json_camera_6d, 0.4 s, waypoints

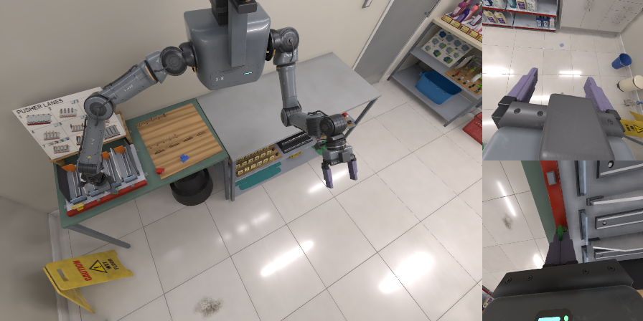R -715 163 1195, -3 49 87, -47 -77 42, 5. L 372 74 794, 23 96 18, -94 27 -20, 94. Base. Camera 2075, 4 -50 -87
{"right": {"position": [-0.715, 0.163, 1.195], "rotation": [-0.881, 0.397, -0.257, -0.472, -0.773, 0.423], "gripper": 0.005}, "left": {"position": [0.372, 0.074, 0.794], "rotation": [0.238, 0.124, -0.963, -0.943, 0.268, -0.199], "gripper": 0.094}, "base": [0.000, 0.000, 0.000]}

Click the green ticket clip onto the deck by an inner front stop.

{"right": {"position": [-0.715, 0.171, 1.210], "rotation": [-0.881, 0.397, -0.258, -0.472, -0.773, 0.423], "gripper": 0.000}, "left": {"position": [0.372, 0.074, 0.794], "rotation": [0.238, 0.124, -0.963, -0.943, 0.268, -0.198], "gripper": 0.094}, "base": [0.000, 0.000, 0.000]}
